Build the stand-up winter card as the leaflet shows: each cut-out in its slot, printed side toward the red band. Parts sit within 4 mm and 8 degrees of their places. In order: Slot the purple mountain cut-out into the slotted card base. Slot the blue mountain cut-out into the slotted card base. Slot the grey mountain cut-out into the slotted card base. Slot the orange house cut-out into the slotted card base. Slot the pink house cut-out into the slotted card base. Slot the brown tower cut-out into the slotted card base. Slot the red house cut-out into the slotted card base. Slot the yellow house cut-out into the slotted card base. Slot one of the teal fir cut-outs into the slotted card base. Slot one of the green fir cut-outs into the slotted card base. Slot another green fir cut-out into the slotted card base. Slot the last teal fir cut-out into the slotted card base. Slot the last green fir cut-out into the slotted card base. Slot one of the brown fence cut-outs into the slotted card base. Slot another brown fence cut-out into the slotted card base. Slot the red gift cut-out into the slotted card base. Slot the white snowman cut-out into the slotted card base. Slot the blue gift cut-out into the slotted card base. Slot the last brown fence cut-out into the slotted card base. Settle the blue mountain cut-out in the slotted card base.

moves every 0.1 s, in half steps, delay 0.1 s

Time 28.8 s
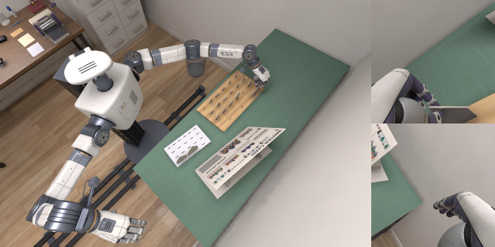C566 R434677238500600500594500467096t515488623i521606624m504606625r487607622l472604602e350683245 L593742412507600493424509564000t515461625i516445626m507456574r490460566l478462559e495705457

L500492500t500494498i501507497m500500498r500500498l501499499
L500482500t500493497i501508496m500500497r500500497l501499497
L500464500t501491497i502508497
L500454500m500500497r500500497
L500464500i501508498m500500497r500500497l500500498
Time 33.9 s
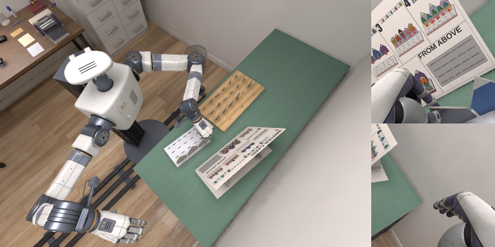C566 R434677238500600500594500467096t515488623i521606624m504606625r487607622l472604602e350683245 L506742332507599490432512572000t515460624i516447626m507455564r490458556l479459551e498711436

Lt501496499i501504499
Lt500500499i500501500r501501500
L500504500t500502500i500498500
Lt500504500i499497500
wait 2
Li500498500m500501504r500501504l500502502
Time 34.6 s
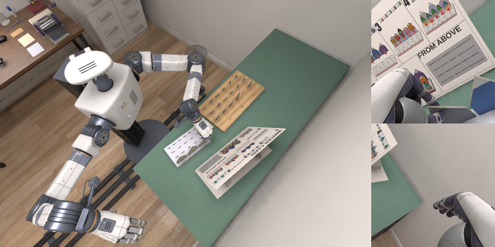C566 R434677238500600500594500467096t515488623i521606624m504606625r487607622l472604602e350683245 L506742332507599490432512572000t515464624i516443626m507455564r491458557l479459551e498711436

Lt500503500i500496499m500500504l500502505
L500496500m500503506r499499505l501502505
L500490500m500502505r499500505l500500503
L500470500r500501504l500500502
L500452503m500500502r500501503l500500502
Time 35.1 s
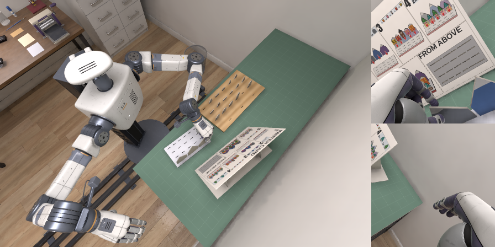C566 R434677238500600500594500467096t515488623i521606624m504606625r487607622l472604602e350683245 L506741332507599490432512572003t515467625i516440625m507458571r490459563l479461556e498711436

L511450514m499500502r500500502l501501502
L524464529m499499502l500500502
L549480556500498500500r500500501l500500502e496482558
L566492579500496500500m500499501
L576500591501496501500m500499501
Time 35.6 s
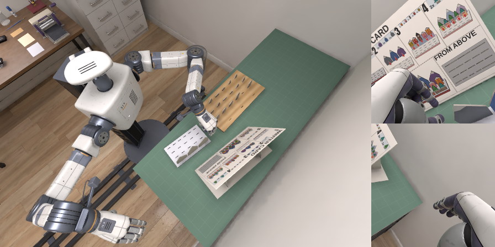C566 R434677238500600500594500467096t515488623i521606624m504606625r487607622l472604602e350684245 L513732339507599490432512572003t515467624i516439625m506457573r490460566l478461559e498706441

L577500593501496501500
L576500591
L576500591500496500500
L577500593e475492565
L577500593500496500500
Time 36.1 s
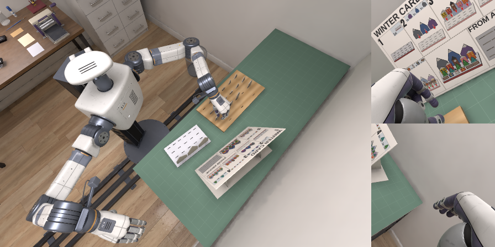C566 R434677238500600500594500467096t515488623i521606624m504606625r487607622l472604602e350684245 L532732362507599491429512570004t515467624i516439625m506456574r490460566l478461560e493706461

L576500591503496500500
L574500590
L576500588500498500500
L577500593500496500500
L577500593
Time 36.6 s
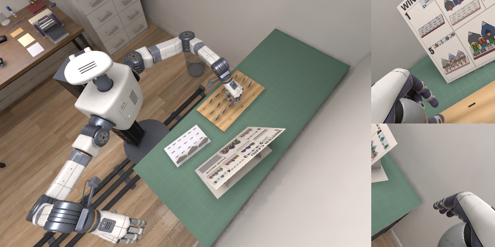C566 R434677238500600500594500467096t515488623i521606624m504606625r487607622l472604602e350684245 L551732385507599491428511568004t515467624i516439625m506456574r490460566l478461560e488705473

L576500591501496499500e492490517
L577500590501496499500
L577498590501496499500
L576500591501496501500
L576502591501496501500
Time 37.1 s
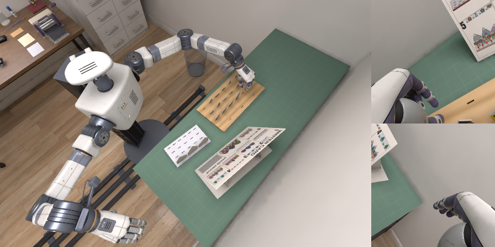C566 R434676238500600500594500467096t515488623i521606624m504606625r487607622l472604602e350683246 L570732408507599492425510566004t515467624i516439625m506456574r490460566l478461560e486704477

L574508590
L570516583501496499500
L547538558
L526550528
L509542508
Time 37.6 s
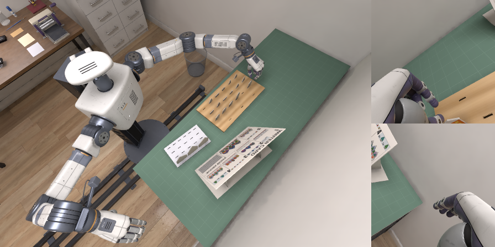C566 R434677238500600500594500467096t515488623i521606624m504606625r487607622l472604602e350683246 L585737426507600493424509564004t515467624i516439625m506456574r490460566l478461560e489704472

hold
hold
hold
hold
L500518500e497500503
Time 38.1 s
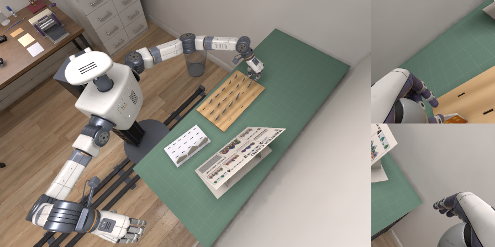C566 R434677238500600500594500467096t515488623i521606624m504606625r487607622l472604602e350683246 L586741427507600494424510564004t515467624i516439625m506456574r490460566l478461560e489707472

L500534500
L500538500
L500526500t500495500i500504500
L500516500
L500512500t500495500i500504500
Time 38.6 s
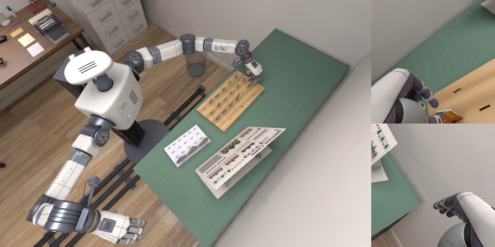C566 R434677238500600500594500467096t515488623i521606624m504606625r487607622l472604602e350684245 L586747427507600494424509564001t515465625i516441625m506456574r490460566l478461560e488708472

L500508500t500495500i500504500
Lt500495500i501504500
Li501504500
L500498500t500497499i500502499
L500492500t501493497i501506497m500500498r500500498l501500498
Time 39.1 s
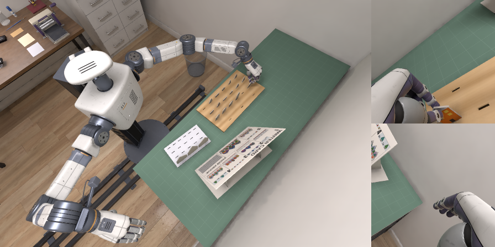C566 R434677238500600500594500467096t515488623i521606624m504606625r487607622l472604602e350684245 L586748427507600494424510564000t515460625i516444626m506456574r490460566l478461560e488709472

L500482500t501492497i501508497m500500497r500500497
L500464500t501492497m500500497l501500497
L500452500m500500497r500500497l501500497
L500464500m500500497r500500497
L499486499m500500497l500500498
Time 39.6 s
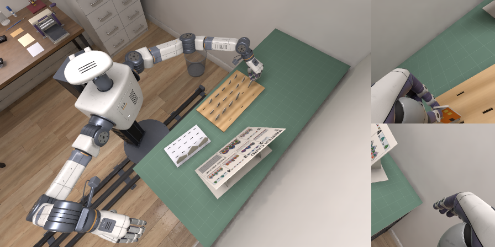C566 R434677238500600500594500467096t515488623i521606624m504606625r487607622l472604602e350683245 L586741427507600494424510564000t515459624i516445625m506456570r490460562l479461556e489707472

Lm500500497r500500497l500500498
L500500500
Lm500500497r500499497l500499498
L500484500
L499460499
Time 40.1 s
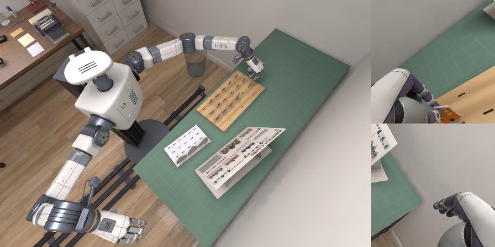C566 R434677238500600500594500467096t515488623i521606624m504606625r487607622l472604602e350683245 L586740427507600494424509564000t515459624i516445625m506456566r490460559l479460553e489706472

L487434487m500499498r499499499l500499499
L469416469
L447418451500502500500e487470524
L432434438r500499499l500499499e485478527
L420458427500504500500e485486527
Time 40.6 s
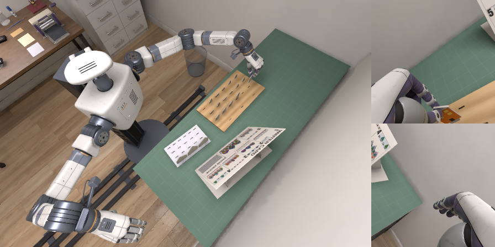C566 R434677238500600500594500467096t515488623i521606624m504606625r487607622l472604602e350683245 L579723420508600494424510564000t515459624i516445625m506455564r490458557l478459552e488701474

L417478422
L414492419499504501500
L414496419497504500500
L413500417
L414500419
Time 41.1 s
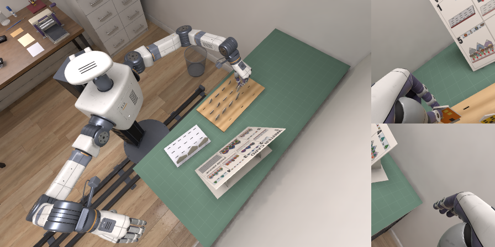C566 R434676238500600500594500467096t515488623i521606624m504606625r487607622l472604602e350683245 L558719401508599493426511566000t515459624i516445625m506455564r490458557l478458551e485699479

L414500416499504501500e507494490
L416500417
L414500419500504500500
L414502419500504500500
L414500419
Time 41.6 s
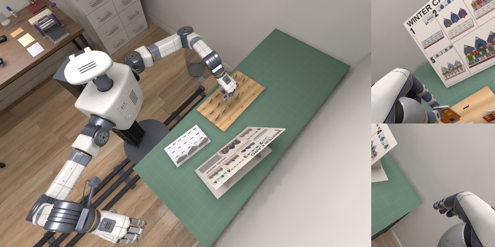C566 R434677238500600500594500467096t515488623i521606624m504606625r487607622l472604602e350683245 L536719380508599492427511568000t515459624i516445625m506455564r490458557l478458551e487699476

L414500419499504501500
L413500417
L414500419500504500500e528492440
L414500419500504500500e528486429
L414500419e526486425
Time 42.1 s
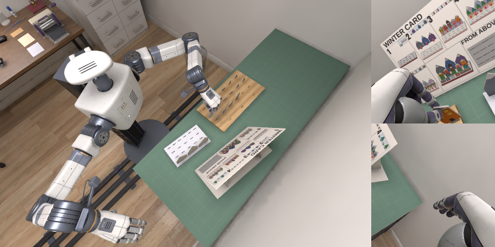C566 R434677238500600500594500467096t515488623i521606624m504606625r487607622l472604602e350683245 L515719360508599491430512570000t515459624i516445625m506455564r490458557l478458551e493698463

L414500419499504501500
L414500419499504499500
L414500419
L413500417499502499500
L413504417499504501500e503486391
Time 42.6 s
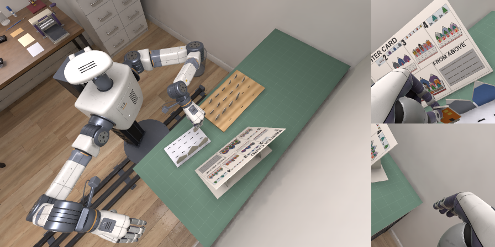C566 R434677238500600500594500467096t515488623i521606624m504606625r487607622l472604602e350683245 L494719340508599490431513572000t515459624i516445625m506455564r490458557l478458551e499696442

L414508419e498484394
L417518422499504499500
L420534424
L429556433
L440576441499502501500
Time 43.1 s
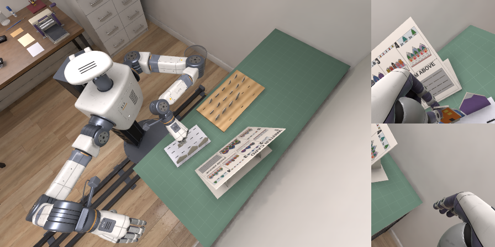C566 R434676238500600500594500467096t515488623i521606624m504606625r487607622l472604602e350683245 L473724320509599489433514573000t515459624i516445625m506455564r490458557l478458551e498694415

L459584459
L477582480
L491560494e497528497
L499530499e500510503
hold
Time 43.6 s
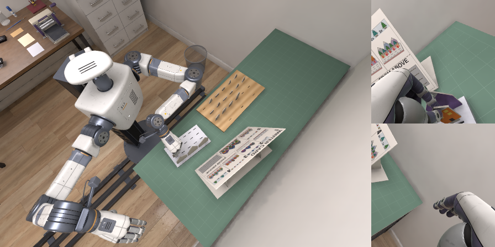C566 R434676238500600500594500467096t515488623i521606624m504606625r487607622l472604602e350683245 L466742313508599489434513574000t515459624i516445625m506455564r490458557l478458551e495704405

hold
hold
L499510501
L497520503
L499522501
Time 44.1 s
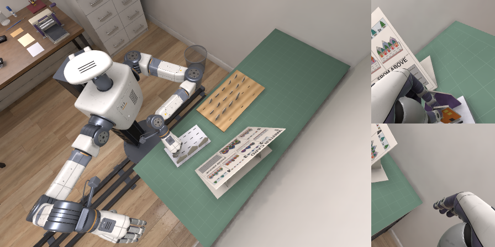C566 R434677238500600500594500467096t515488623i521606624m504606625r487607622l472604602e350684245 L465743313508599489434514574000t515459624i516445625m506455564r490458557l478458551e495704405

L500514500
L504510499
L504512499
L503514500
L500514500
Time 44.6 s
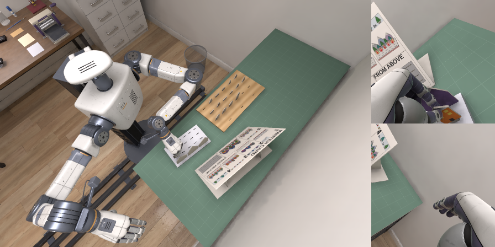C566 R434677238500600500594500467096t515488623i521606624m504606625r487607622l472604602e350684245 L466747313508599489434514574000t515459624i516445625m506455564r490458557l478458551e495707405

L499510501
hold
hold
L500500500
hold
hold
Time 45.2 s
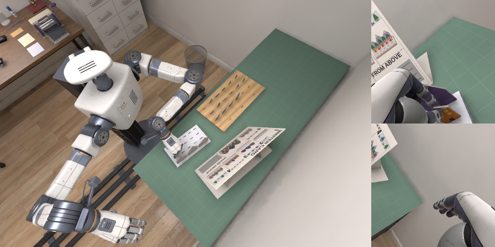C566 R434677238500600500594500467096t515488623i521606624m504606625r487607622l472604602e350684245 L466748313508599489434514574000t515459624i516445625m506455564r490458557l478458551e494708405

L500500500499500499500
L500500500497500497500t501496499i501504499
L500502500t500499500i500501500
Lt500502500i500498500
Lt500503500i500497500
L500502500
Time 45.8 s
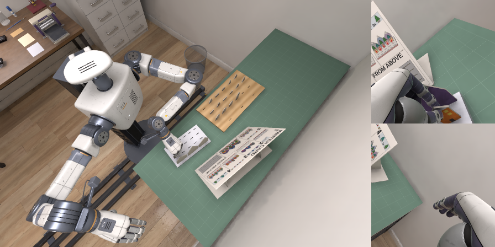C566 R434676238500600500594500467096t515488623i521606624m504606625r487607622l472604602e350684245 L466748313509599487434515574000t515460625i516444626m506455564r490458557l478458551e494708405

hold
Lt500502500i499500500m500500502r500501502l501502502
L500496500t500504500i499498500m500501507r500502506l500501503
L503474503t500504500l501502506
L509450508m500500503
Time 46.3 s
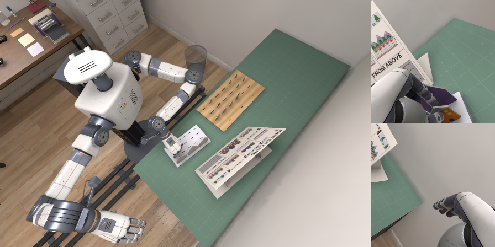C566 R434677238500600500594500467096t515488623i521606624m504606625r487607622l472604602e350684245 L466749313509599488434515574000t515463624i516442626m506455566r490459559l478460553e494708405

L531440528500498500500i500499500m500500502r500500502l500500503
L553448549501498501500m500500502r500500502l500500502e520466565
L574468567501496501500m500500502r500500502l500500502e522476592
L581486574501496501500m500500502r500500502e517490603
L586498578503494500500m500500502r500500502e511498609
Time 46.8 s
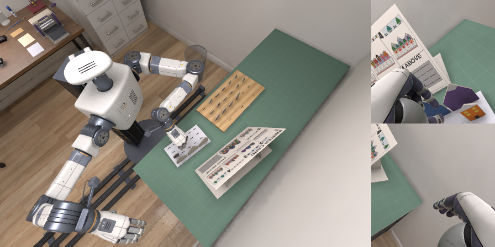C566 R434677238500600500594500467096t515488623i521606624m504606625r487607622l472604602e350684245 L475737321509599488433515573003t515466624i516440626m506456572r490460564l478460558e498702416

L584500577e502500606
L584500577501496501500e497498606
L584500577501496501500
L586500576501494501500
L586500576501494501500
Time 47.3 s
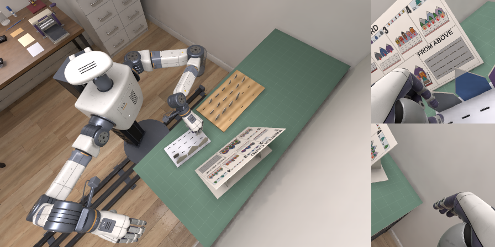C566 R434677238500600500594500467096t515488623i521606624m504606625r487607622l472604602e350684245 L496737341508599490430513570003t515466624i516440626m506456574r490460566l478460559e498702443

L583500576501494501500
L584500577503496500500e475494577
L584500577503496500500e474490572
L584500577501494501500
L583500576501494501500
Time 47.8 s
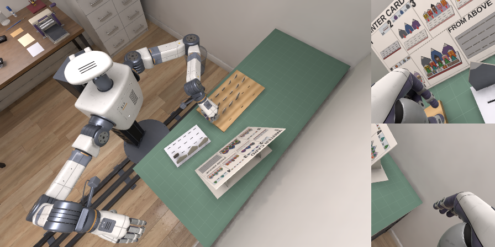C566 R434676238500600500594500467096t515488623i521606624m504606625r487607622l472604602e350683245 L517737360508599492427511567003t515466624i516440626m506456574r490460566l478460559e493701464

L584500577501496501500
L586500576501496501500
L580504573501496501500
L553522549
L524542524501498499500e493508510
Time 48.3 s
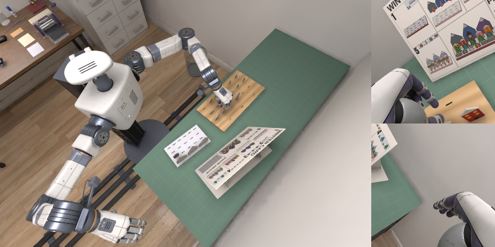C566 R434676238500600500594500467096t515488623i521606624m504606625r487607622l472604602e350684245 L537737379507600493424509565003t515466624i516440626m506456574r490460566l478460559e487701475

L506538506
hold
hold
L499500499
hold
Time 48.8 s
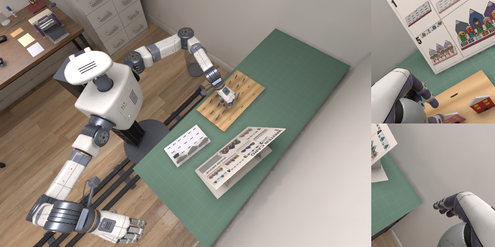C566 R434676238500600500594500467096t515488623i521606624m504606625r487607622l472604602e350683245 L541743382507600494424510564003t515466624i516440626m506456574r490460566l478460559e486702477

L501510499
L500528500
L500536500
L500532500
L500520500t500495500i500505500
L499516499
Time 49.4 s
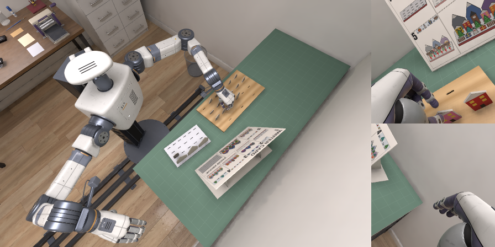C566 R434677238500600500594500467096t515488623i521606624m504606625r487607622l472604602e350683245 L541749382507600494424509564003t515466624i516440626m506456574r490460566l478460559e486705477

L500510500t500495500i501506500
Lt500495500i501506500
Lt500495500
L500500500t500498499i500503499
L500496500t500494497i501507497m500501499r500500498l501500499
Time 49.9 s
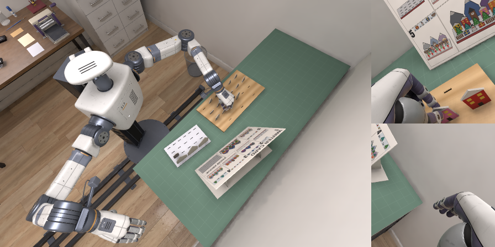C566 R434677238500600500594500467096t515488623i521606624m504606625r487607622l472604602e350683245 L541751381507600494424509564000t515461625i516446626m506456574r490460566l478460559e486705477

L500488500t501493496i502509496m500500497r500500497l501500497
L500472500t501491497i502509497
L500456500m500500497r500500497
L500458500m500500497r500500497l500500498
L500474500m500500497l500500498
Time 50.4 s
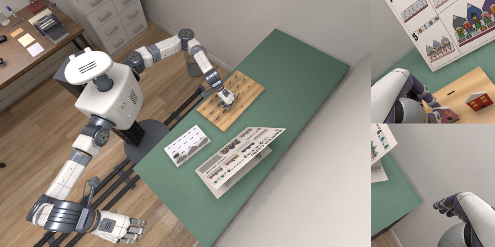C566 R434677238500600500594500467096t515488623i521606624m504606625r487607622l472604602e350683245 L541746382507600494424510564000t515460624i517447626m506456571r490460563l479460557e486704477

Lm500500497r500500497l500500498
Lm500500497r500499497l500499498
hold
L499496499m500500497r500499498l500499498
L497474497
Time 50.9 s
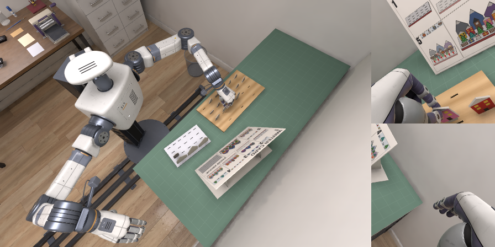C566 R434677238500600500594500467096t515488623i521606624m504606625r487607622l472604602e350683245 L541743382507600494424509564000t515460624i517447626m506456566r490459558l479459553e486703477

L494450494
L479430479m500499499r500499499l500499499e510468487
L459428462500502500500
L440438444499502499500
L429460433499502499500
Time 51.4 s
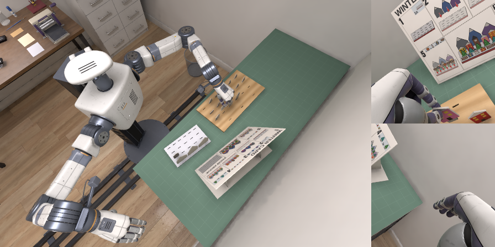C566 R434676238500600500594500467096t515488623i521606624m504606625r487607622l472604602e350683245 L535729376508599494424510564000t515460624i517447626m506455563r490458557l478458552e488698474

L422480426500504500500
L420492424500504500500
L420498424e526488436
L420500424499502499500e525488432
L420500424499504499500e523488430
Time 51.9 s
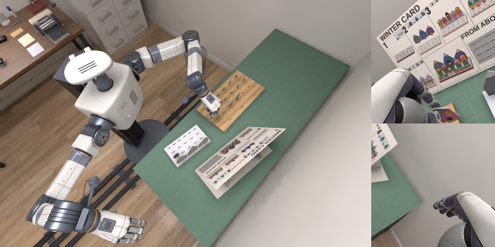C566 R434676238500600500594500467096t515488623i521606624m504606625r487607622l472604602e350683245 L516725358508599493426511566000t515460624i517447626m506455563r490458557l478458552e494695462

L419502423t502492498r499499500
L419500423500504500500
L420502424500504500500
L419502423
L422506426499502499500e505488404
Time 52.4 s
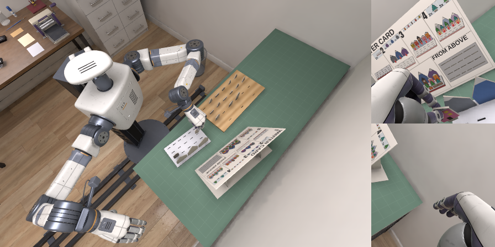C566 R434677238500600500594500467096t515488623i521606624m504606625r487607622l472604602e350683245 L496725339509599492428512568000t516460625i517447626m506455563r490458557l478458551e499693442

L422516426499502499500
L426530430499504499500
L434554438
L447572451
L467578471
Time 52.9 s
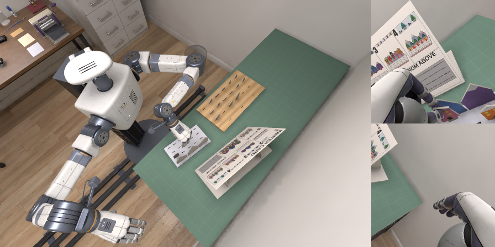C566 R434677238500600500594500467096t515488623i521606624m504606625r487607622l472604602e350683245 L478733322509599491429513570000t516460625i517447626m506455563r490458557l478458551e498694418

L487566487e496534484
L497542497
hold
hold
hold
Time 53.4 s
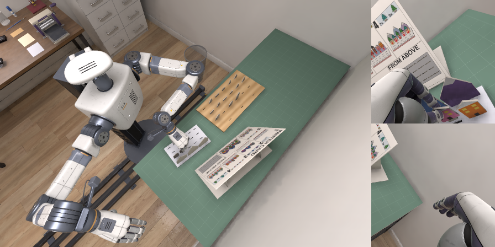C566 R434676238500600500594500467096t515488623i521606624m504606625r487607622l472604602e350683245 L475744320509599491429513570000t516460625i517447626m506455563r490458557l478458551e497701413

hold
L500510500501502501500
L499520501504504501500
L499522501
L500514500
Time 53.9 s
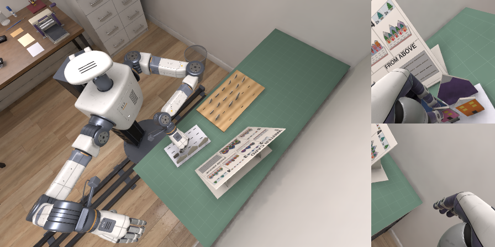C566 R434677238500600500594500467096t515488623i521606624m504606625r487607622l472604602e350683245 L475747320508599492430511571000t516460625i517447626m506455563r490458557l478458551e497702413

L503512500
L506512500
L503514500
L500514500
L497510500
